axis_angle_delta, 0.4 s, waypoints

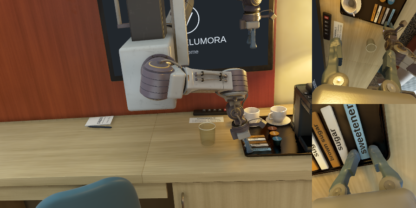R 334 80 20, 30 0 -96, 0 -100 0, 16. L 371 252 404, 0 0 -100, 0 -100 0, 72. Base. Camera 167 -1073 708, -15 91 -38, 99 12 -11

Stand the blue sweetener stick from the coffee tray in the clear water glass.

right position: -3.3 1.4 10.9; rotation: 0.24 0.89 -0.38 25.1; gripper: 1.4
left position: 0.0 0.0 0.0
base: 0.0 0.0 0.0
